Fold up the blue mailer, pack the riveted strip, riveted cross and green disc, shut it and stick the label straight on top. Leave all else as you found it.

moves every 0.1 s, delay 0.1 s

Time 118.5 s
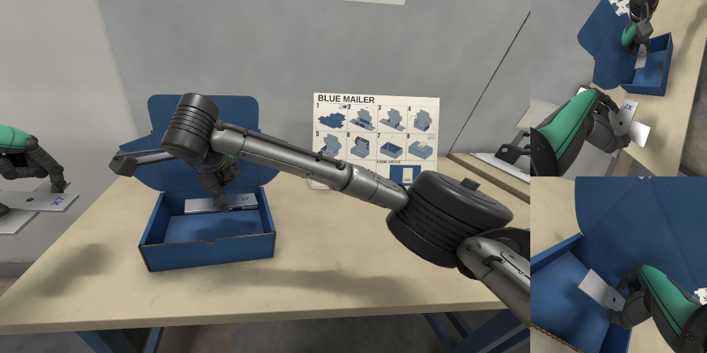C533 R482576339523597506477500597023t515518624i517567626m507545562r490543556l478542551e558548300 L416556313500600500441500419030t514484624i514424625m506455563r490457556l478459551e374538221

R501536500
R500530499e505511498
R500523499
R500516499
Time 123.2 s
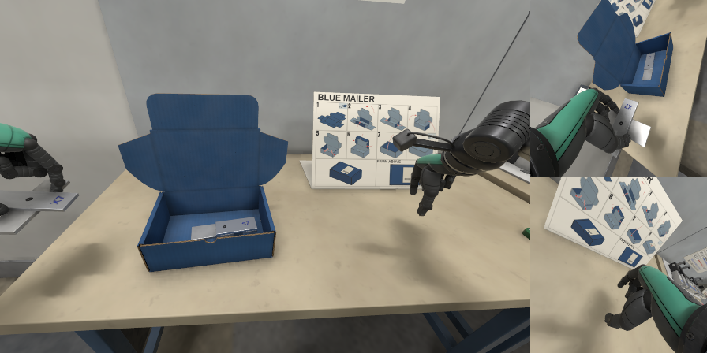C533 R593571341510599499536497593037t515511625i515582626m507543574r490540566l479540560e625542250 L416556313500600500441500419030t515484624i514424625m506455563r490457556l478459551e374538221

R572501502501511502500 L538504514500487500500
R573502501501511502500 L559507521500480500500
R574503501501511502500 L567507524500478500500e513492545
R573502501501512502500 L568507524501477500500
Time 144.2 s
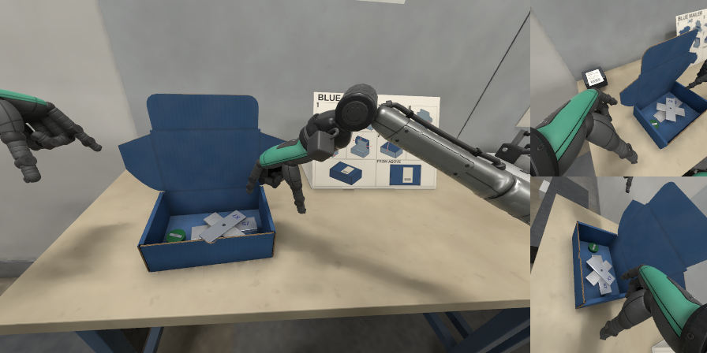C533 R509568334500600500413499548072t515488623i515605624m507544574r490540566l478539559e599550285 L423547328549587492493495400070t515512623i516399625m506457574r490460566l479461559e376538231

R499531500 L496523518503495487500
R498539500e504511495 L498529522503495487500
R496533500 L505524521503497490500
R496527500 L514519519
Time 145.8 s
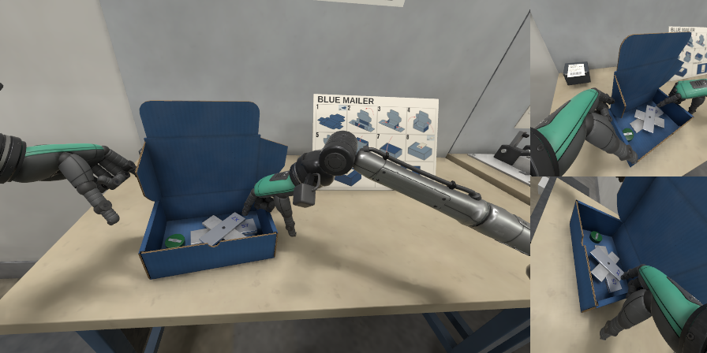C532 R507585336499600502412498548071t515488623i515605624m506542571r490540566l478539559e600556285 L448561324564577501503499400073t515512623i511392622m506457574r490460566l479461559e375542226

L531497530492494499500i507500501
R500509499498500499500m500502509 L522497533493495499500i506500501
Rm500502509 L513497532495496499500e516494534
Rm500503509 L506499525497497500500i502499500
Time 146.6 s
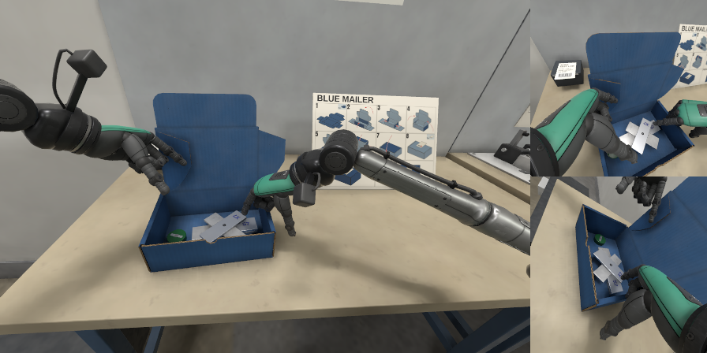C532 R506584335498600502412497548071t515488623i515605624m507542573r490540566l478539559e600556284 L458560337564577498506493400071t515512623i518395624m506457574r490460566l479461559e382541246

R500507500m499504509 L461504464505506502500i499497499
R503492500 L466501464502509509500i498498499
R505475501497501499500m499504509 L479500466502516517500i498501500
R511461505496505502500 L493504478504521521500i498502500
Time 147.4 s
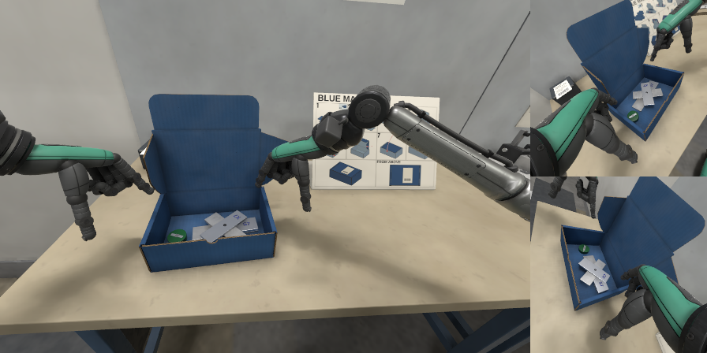C533 R514565337489599491423497563072t515488623i515605624m506545577r490540566l478539559e602550284 L444566319530595492462504408070t515512623i515399625m506457574r490460566l479461559e376542230

R533463519484527515500e512489490 L510519510509522519500
R532466519484527515500e511492490 L508522508508519516500
R529474520485525516500 L506526506506515513500
R518497523488519518500 L504530504503509507500
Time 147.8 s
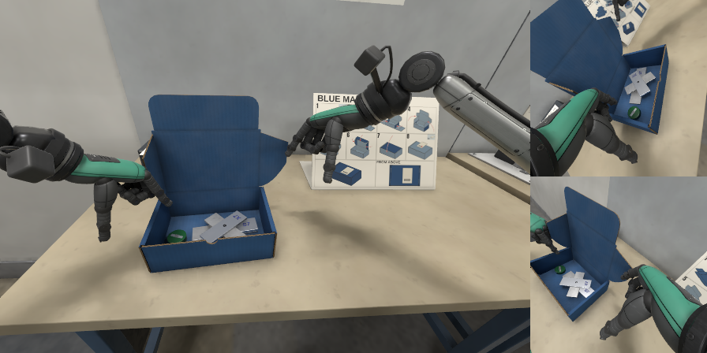C532 R526551344463590479452501588071t515488623i515605624m506543574r490540566l478539559e607546279 L447575323504600498436501423070t515512623i515399625m506457574r490460566l479461559e379543239

R505520526493513520500 L504531503
R487530524497507515500 L503528503
R475526517499503508500 L504521503501500500500
R474516497 L503513501
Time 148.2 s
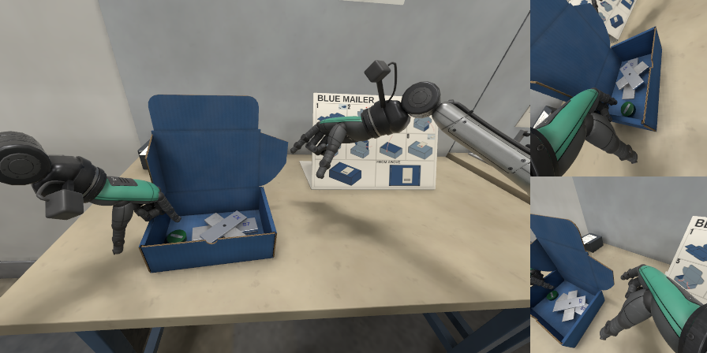C532 R525556354440577478467500594071t515488623i515605624m506543574r490540566l478539559e609551277 L448586325500600500432501427069t515512623i515399625m507457572r490460566l479461559e380546241

R483509480
R494503469
R498502466
R494501466
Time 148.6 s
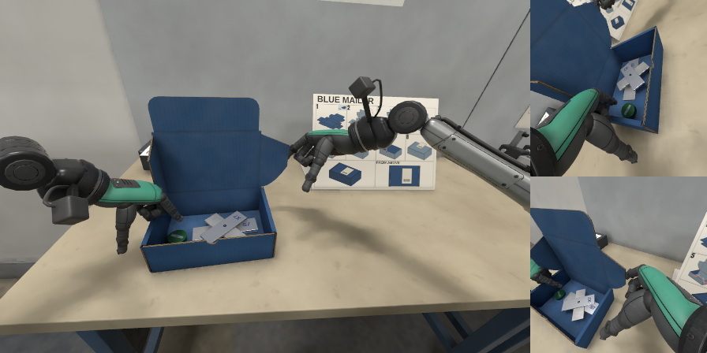C532 R520560347439577479467500595072t515488623i515607623m506543574r490540566l478539559e610553276 L449586326501600503432502427069t515512623i515399625m507457570r490460566l479461559e380547241

R487500469e511494488 Lm499499505
R479500475
R472499483i501495502 Lm499499506
R465498492497502500500i502494502
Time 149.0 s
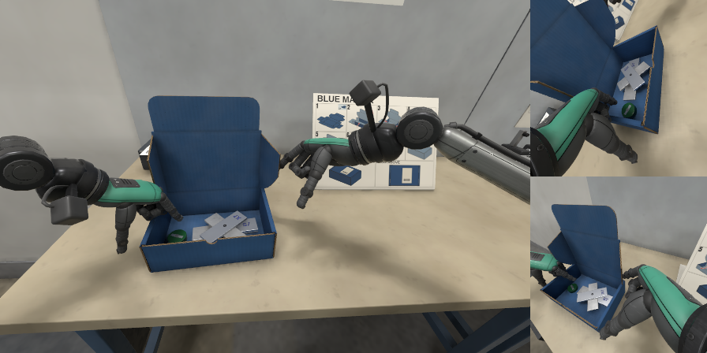C532 R514560335439577480468500595073t515488623i514609622m506543574r490540566l478539559e614550271 L449586326500600503432503427069t515512623i515399625m506457570r490460566l479461559e380547241

R462497501495505499500i502494502 Lm499499507
R461497511493507498500 Lm500499507
R463497519493507498500i502498501 Lm500498508
R470497524494506498500i502500500 Lm500498508
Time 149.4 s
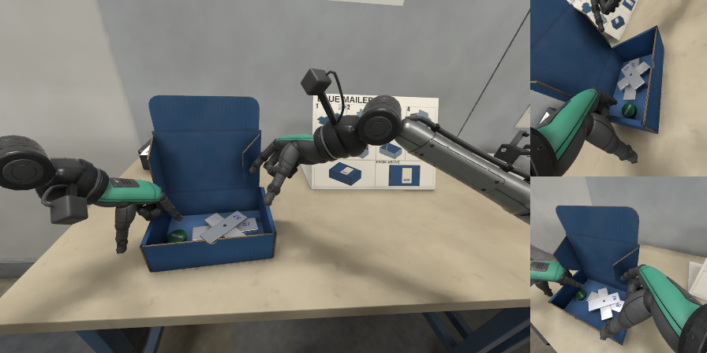C532 R500558336439576478475507597070t515488623i515602624m506543574r490540566l478539559e606552280 L449586326501600503432503427069t515512623i515399625m506458571r490460566l479461559e380547241

R478498525495505498500i502502500 Lm499497508
R487499522497503499500i502502500e482494513 Lm499497508
R495501515500500500500i501501500 Lm499496508
R509504499507493502500 Lm500496509
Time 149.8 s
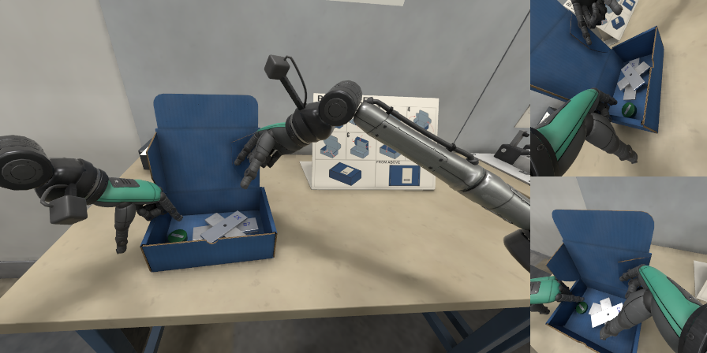C532 R492557344439576477480514597069t515488623i516600625m506543574r490540566l478539559e594550290 L449586326501600503432503427069t515512623i515399625m506458573r490460566l479461559e380547241

R522508485513487504500
R540507480511489504500
R549500481506495501500
R542479482506499494500i499501499
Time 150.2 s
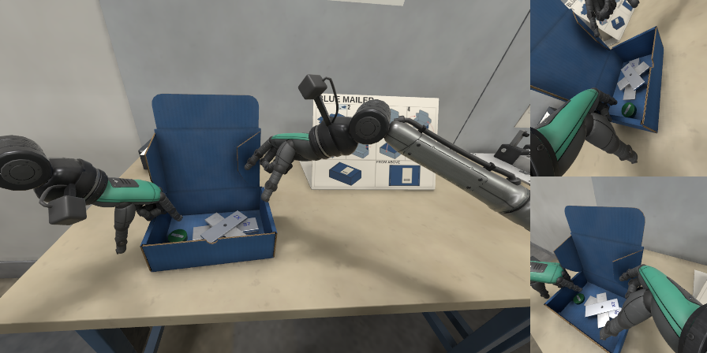C532 R503559339439577480468499595069t515488623i517601625m506543574r490540566l478539559e604553282 L449586326501600503432503427069t515512623i515399625m506457573r490460566l479461559e380547241

R525460481509500488500i499503499 Lm499496509
R498448484513502482500i499504499
R474449487514503478500i499504499e465467536
R455451490516505476500e441456547
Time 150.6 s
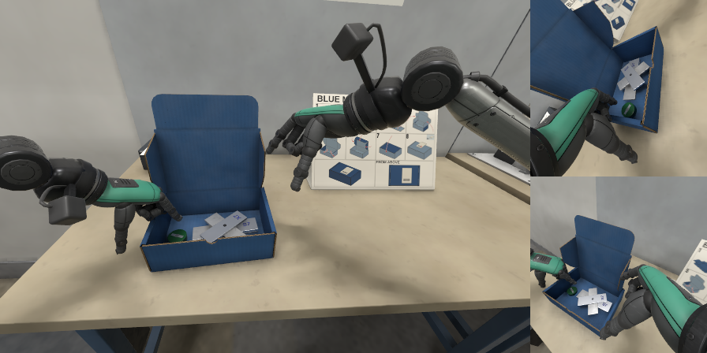C532 R509544331454588492469492595071t515488623i516605624m506543574r490540566l478539559e609546278 L448586326501600503432503426069t515512623i515399625m506457573r490460566l479461559e379547241

R447454493516506476500e431449542 Lr499500500
R449460500516505478500
R456467511514504482500 Lm500496509
R467477526511503488500
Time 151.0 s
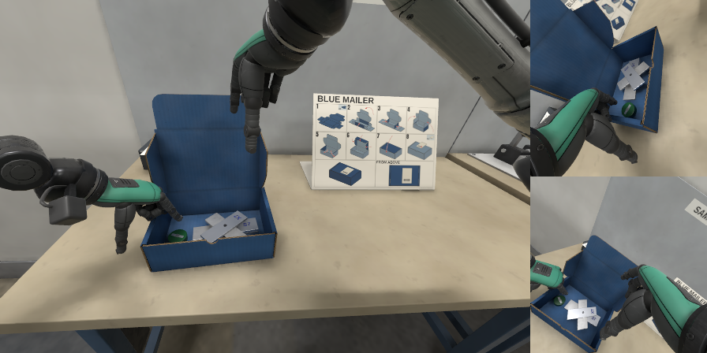C532 R491527330484598514471482594071t515488623i515605624m506543574r490540566l478539559e585528294 L449586326501600503432503427069t515512623i515399625m506457573r490460566l479461559e380547241

R476486540508502493500
R484493551506501497500
R489498554504501500500e481499503
R495500538e492500501 Lr501500500
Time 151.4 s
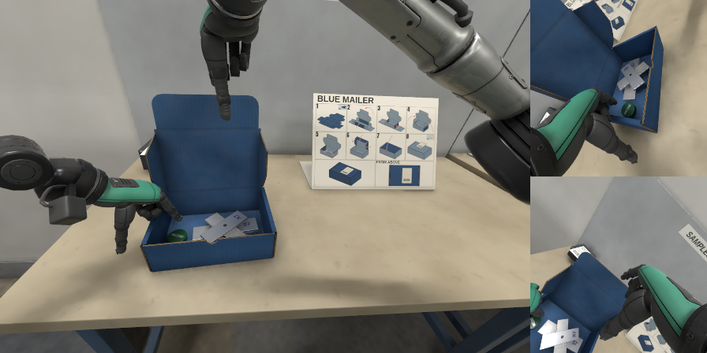C532 R483521346493597523471476593071t515488623i515605624m506543574r490540566l478539559e568520297 L449586326501600503432503427069t515512623i515399625m506457574r489460566l479461559e380547241

hold
hold
R500501503
hold
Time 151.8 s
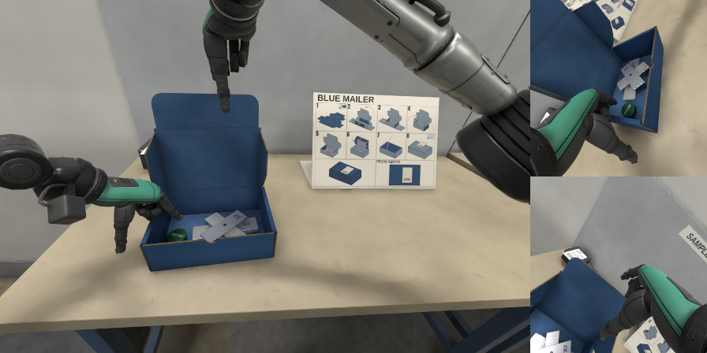C532 R482521352492597525472474592071t515488623i515606624m506543574r490540566l478539559e565519297 L449585325501600503432503427069t515512623i515399625m506457574r490460566l479461559e380547241

hold
hold
hold
Lr499500501
hold
hold
hold
hold
Lm499496509
Lr500500499
hold
hold
Lr501500500
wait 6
Lr499500500
hold
R500506505t500504501i500490502
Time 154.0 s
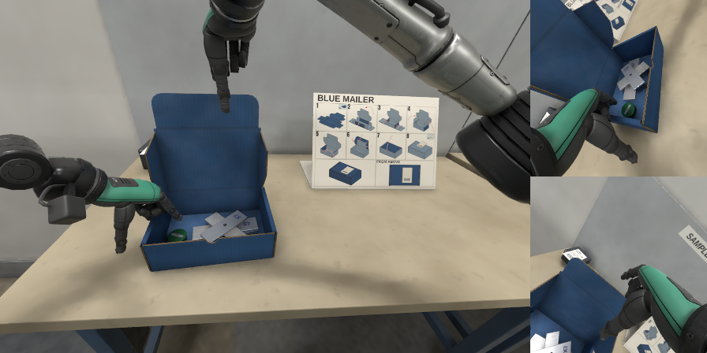C532 R482521352492597525472474592071t515488623i515606624m506543574r490540566l478539559e566520297 L449585326501600503432503427069t515512623i515399625m506457574r490460566l479461559e380547241

R500517509500500500500t500509501
R501525507t500506502i500489502
R503523491t500501500i500498500
R506514473t500501500i500499500
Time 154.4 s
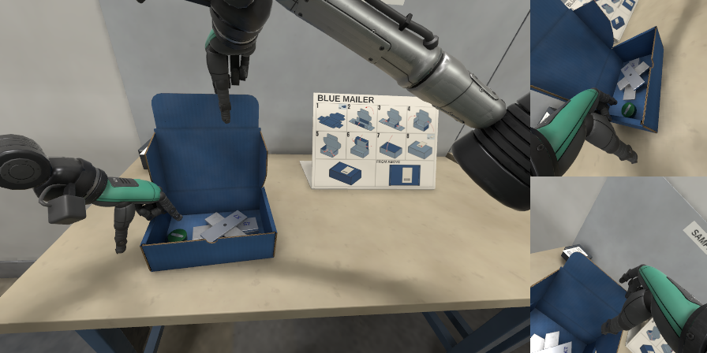C532 R482527353492597525472474592059t515494625i515595626m506543574r490540566l478539559e567522297 L449585325501600503432503427069t515512623i515399625m506457574r490460566l479461559e380547241

R507507462t500511501i500492501m500500498r500500499l501500499 Lm500496509
R506506466500500500500t500520502i501480502m501500497r500500497l501500497e515498496 Lr500499500
R503510481501500501500t500522501i501476501m501500497
R501515495504500501500t500494499i500503500m500500502r500500501l500500501
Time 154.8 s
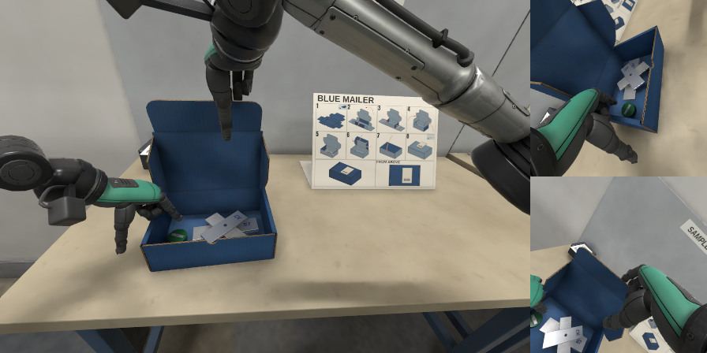C532 R484530340492596527473472592045t515507626i514591626m506543572r490540564l479539558e573524297 L449586326500600504432503427070t515512623i515399625m507456574r490460566l479461559e380547241

R497521504507499502500t500487498i501509499l500500502
R496522510510499503500i501512498 Lm499498508r500501500
R497522514511499504500l500500501
R497526515513499504500i502499500 Lm499499507
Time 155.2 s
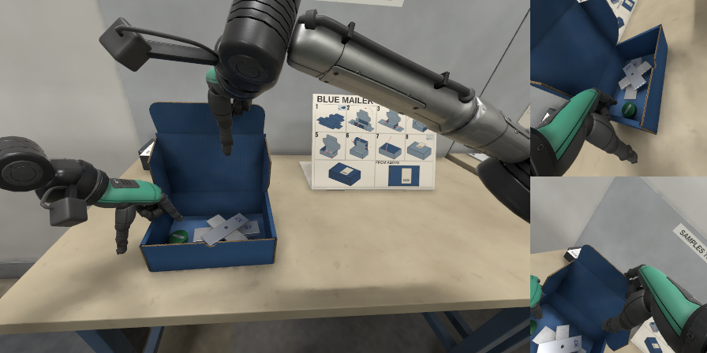C532 R484535341488591539474459587059t515499625i514602624m506543574r490540566l479539559e577528297 L449586326500600504432503427070t515512623i515399625m506456575r490460566l479461559e380547241

R496530517515499504500i502495502m500501500
R495535516516499505500i502491503
R495541516517500505500i502487504e508526500 Lm500499507
R495543515518500505500i501485504
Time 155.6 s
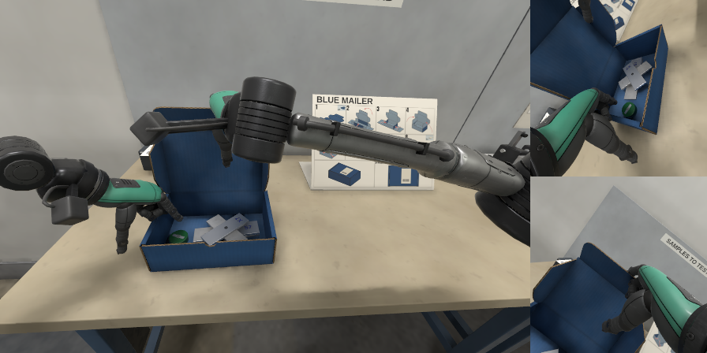C532 R483544347481578559478438575062t515498625i515606623m506543574r490540566l479539559e581536297 L449586326500600503432503427070t515512623i515399625m506456575r490460566l479461559e380547242

R495539513518499505500i501485504m500501501 Lm500499507
R496538510514499504500i501481505 Lm500499507
R496536509510499502500i502477506m500502502
R497526506503499500500i502471507 Lm500499506
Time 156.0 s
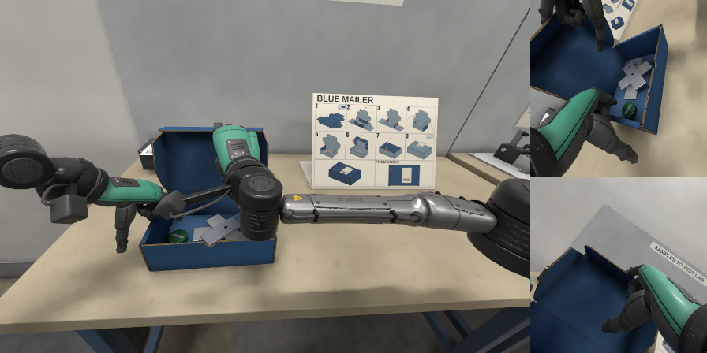C532 R482555351476559577484419557065t515498625i514612620m506543573r490540566l479539559e582546296 L449586326500600503432503427070t515512623i515399625m506457574r490460566l479461559e380547241

R499505501493499497500i503466507e501492500
R501482495482500493500i503462508e499478502
R502463490471501490500i503458508m500502503e493471504
R503458486467500488500i503457505
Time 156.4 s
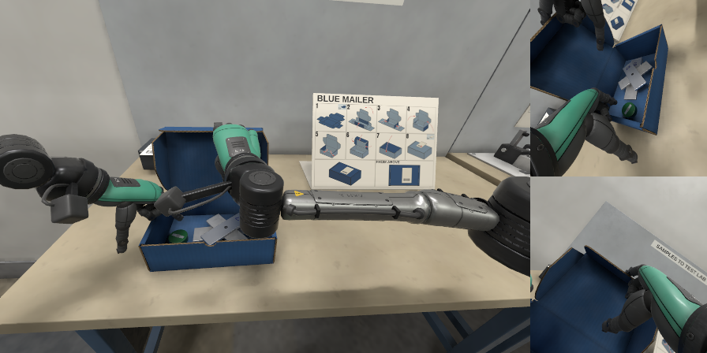C532 R482551350479567571482426564064t515498625i515610622m506543573r490540566l479539559e583546296 L449585326500600503432502427069t515512623i515399625m506457574r490460566l479461559e380546241

R503462483470499489500i503458503
R503469483476499491500i503461501
R503473484479499493500i502465500m500505506 Lm499499506
R496471492480501494500e479468500
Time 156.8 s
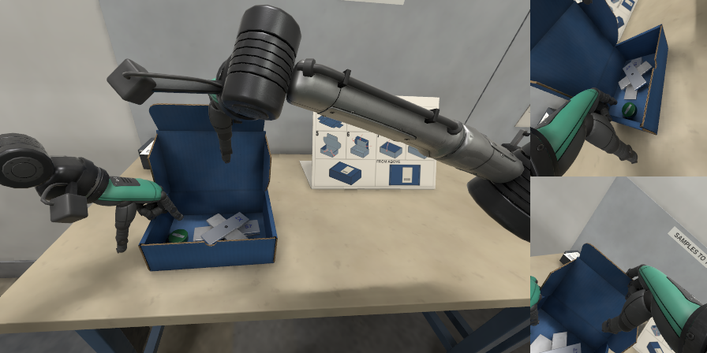C532 R484537341487590542475456587054t515498624i516593625m506540570r490540565l479539559e578534297 L449585326500600503432502427069t515512623i515399625m507457574r490460566l479461559e380546241

R477464506483505495500i502471500m500507507e454461501
R461459520486508496500i502472500m500508508r499501502e433460499
R454464529490508497500i502475501m499508509e428467494 Lm500499505
R459471534494506498500i502478501m499509510r499501502
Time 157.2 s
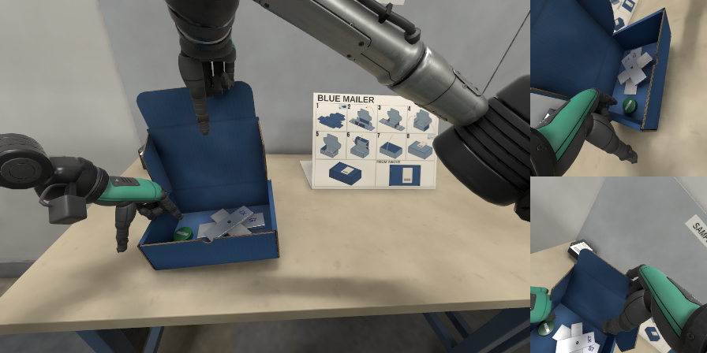C532 R474527343497598518481482597051t515497624i515588626m507540570r490540566l479539560e561521298 L449585326501600504432504427069t515512623i515399625m506457575r490460566l479461559e380546241

R464480537i502481501 Lr500499500
R472486534502500501500i501483501m499510510r501500500e457488484
R485490522i500485500m499510510r500500499 Lm500499504
Ri499494500m499507507
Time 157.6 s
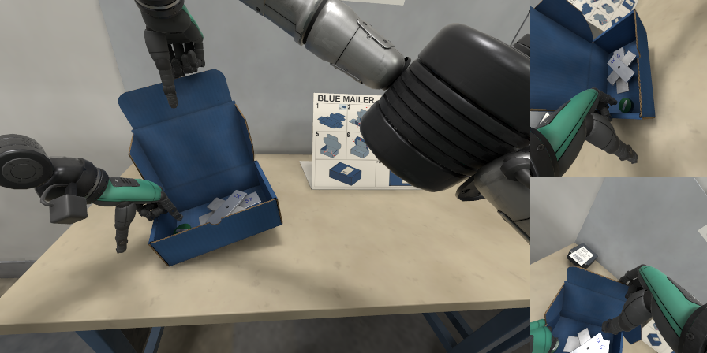C533 R461521355499599512485488598048t515498624i517576628m506546577r490541567l479539560e536514292 L449585326501600503432503427070t515512623i515399625m506456576r490459566l479461559e380546241

Ri498518499m500498499 Lm501500502
Ri498522499m500496496
R498501503i499518498m500496496
Rm500497496 Lm500501502
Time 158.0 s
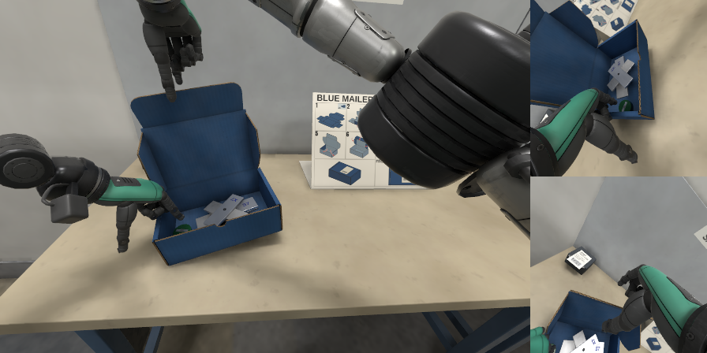C532 R460520356498599514484486598056t515498625i515591627m506547577r490541566l479539560e534513291 L449585326501600503432503427070t515512623i515399625m506455576r490459566l479461559e380547241

Ri500503499 Lm500501501
Rm500498498 L501512500
L504512500
L504512500m500501500
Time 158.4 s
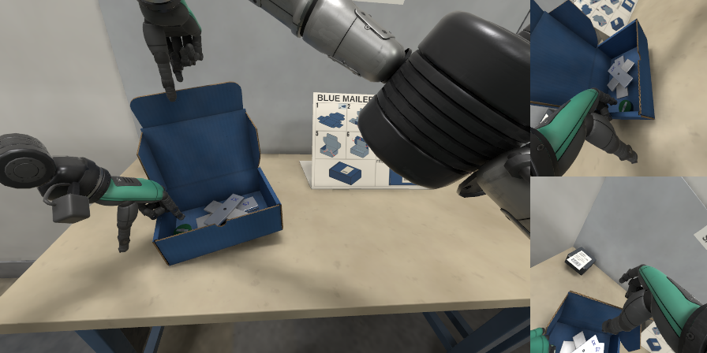C532 R460520356498599514484485598057t515498624i515596625m506544574r490541566l479539560e534513291 L450585326501600503432503427070t515512623i515399625m506455576r490459566l479461559e380547241

Lm500502500
hold
R498501501 Lm500503501
L497512497
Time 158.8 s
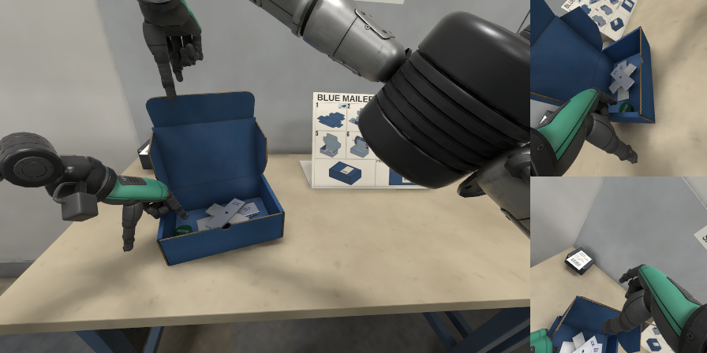C533 R460520356498599514484485598057t515498624i515596625m506543574r490541566l479539560e534513291 L452585326500600503432502427070t515512623i515398625m506456574r490459566l479461559e381547243

hold
hold
Lm499502501
hold
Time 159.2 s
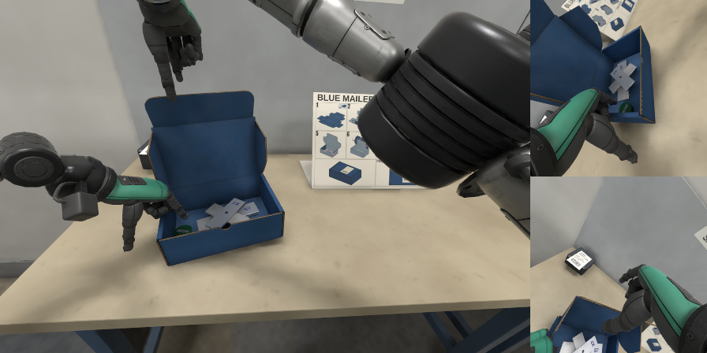C533 R460520356498599514484485598057t515498624i515596625m506543574r490541566l479539560e534513291 L452585326500600503432502427070t515512623i515398625m506456574r490459566l479461559e381547243

hold
hold
Lm500503501
hold
hold
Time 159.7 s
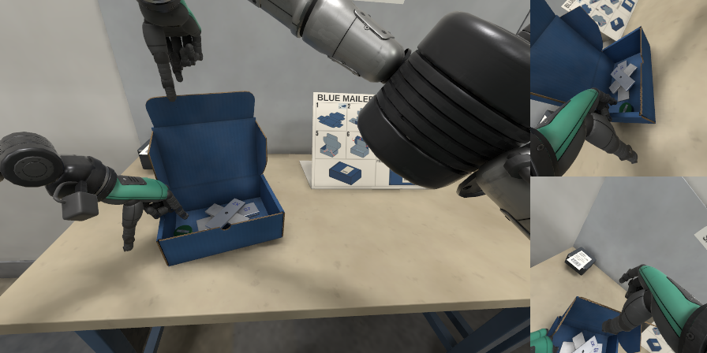C533 R460520356498599514484485598057t515498624i515596625m506543574r490541566l479539560e534513291 L452585326501600503432502427070t515512623i515398625m506457574r490459566l479461559e381547243

hold
R515501490501496501500 Lm501501501
R532502480503491501500
R547503473504488502500
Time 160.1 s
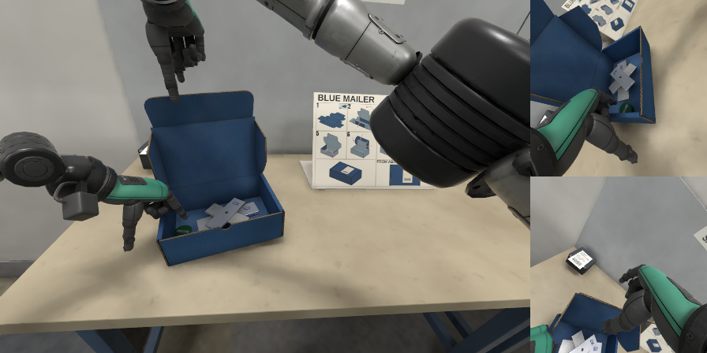C533 R464520354497599516481484597057t515498624i515596625m506543574r490541566l479539560e538513292 L452585326501600503432503427069t515512623i515398625m506458574r490459566l479461559e381547243

R549503471503487501500
R545503474502487501500e562514501
R538502481502488500500e553513496
R525502498502491500500e534510496
